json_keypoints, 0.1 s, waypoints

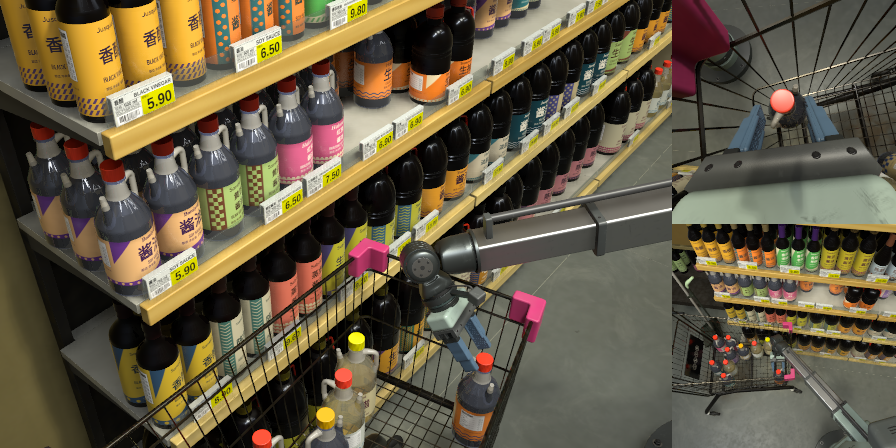R -49 776 678, -35 -50 -80, -82 57 0, 57. Camera -976 1123 1708, 80 -7 -60, -8 -100 0
{"arm": {"points": [-7.3, 835.7, 773.2, -17.6, 754.4, 677.6, -80.4, 798.1, 677.8]}}

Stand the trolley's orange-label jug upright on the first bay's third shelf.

{"arm": {"points": [-9.8, 832.9, 763.8, -22.6, 752.8, 668.7, -80.1, 792.8, 668.6]}}
